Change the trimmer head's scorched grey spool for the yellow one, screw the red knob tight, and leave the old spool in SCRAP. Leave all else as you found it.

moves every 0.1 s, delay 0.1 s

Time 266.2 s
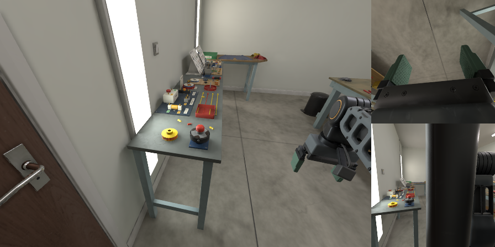C533 R595591323500600499405500532094e553542250 E518533

hold
B500500498
B500500491
B500500481
B500500472
B500500464
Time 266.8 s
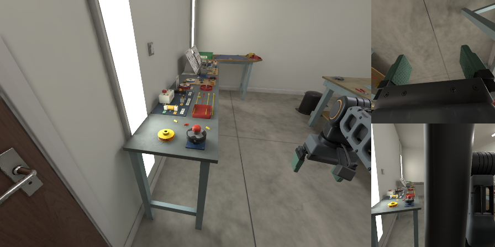C533 R595591323500600499405501532094e553542250 E518533

R501500500 B500500456
B500500449
B500500442
R500500499 B500500437
B500500432
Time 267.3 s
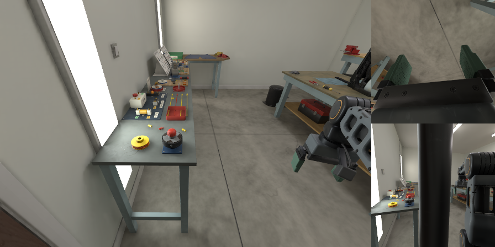C533 R595591323500600499405500532094e553542250 E518533

B500500427
B500500423
R501500500 B500500421
B500500420
B500500420
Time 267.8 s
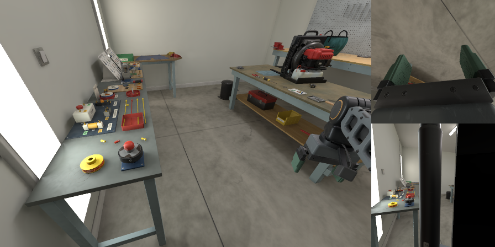C533 R595591323500600499405500532094e553542250 E518533

B500500421
B500500422
B500500424
B500500428
B500500434
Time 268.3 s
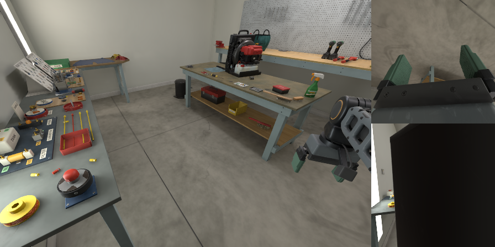C533 R595591323500600499405500532094e553542250 E518533

B500500439
B500500445
R499500500 B500500452
B500500460
B500500468
